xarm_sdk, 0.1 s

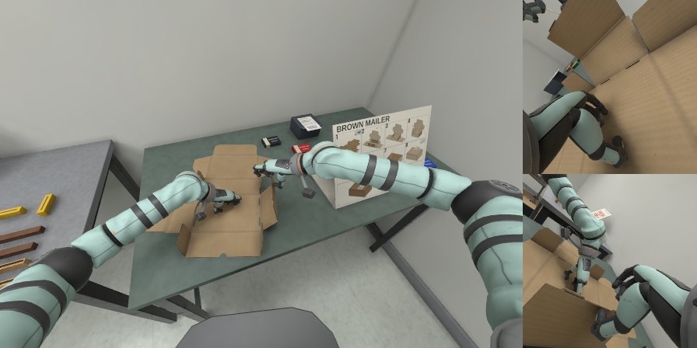R 498 -62 151, 16 29 -94, 45 83 33, 28, tips 14 12 90, 13 68 91, 5 37 62. L 505 71 1, 0 0 -100, -42 91 0, 28, tips 13 -11 90, 13 -67 91, 5 -36 62. Base. Head -5 42. Camera 127 -8 592, 67 -7 -74, -9 -100 1
right.set_servo_cartesian([497.8, -62.0, 150.5, 160.7, -0.1, 151.5])
right.set_gripper_position(293)
right.move_thumb(14.3, 11.8, 90.3)
right.move_index(13.1, 67.7, 91.1)
right.move_middle(5.3, 36.6, 62.3)
left.set_servo_cartesian([505.1, 70.6, 0.7, -180.0, 0.2, -154.9])
left.set_gripper_position(291)
left.move_thumb(13.1, -11.5, 90.3)
left.move_index(13.1, -66.9, 91.0)
left.move_middle(5.2, -36.5, 62.0)
base.move(0.0, 0.0, 0.0)
head.move(-5.5, 41.7)

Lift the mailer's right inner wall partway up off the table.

right.set_servo_cartesian([500.4, -36.1, 155.0, 161.2, 0.0, 151.5])
right.set_gripper_position(298)
right.move_thumb(13.5, 10.9, 90.2)
right.move_index(13.4, 67.3, 91.2)
right.move_middle(5.9, 36.6, 62.4)
left.set_servo_cartesian([504.8, 70.4, -4.6, -180.3, 0.1, -154.9])
left.set_gripper_position(327)
left.move_thumb(14.6, -10.6, 90.5)
left.move_index(12.1, -72.7, 93.0)
left.move_middle(4.7, -36.4, 62.2)
base.move(0.0, -0.2, 0.0)
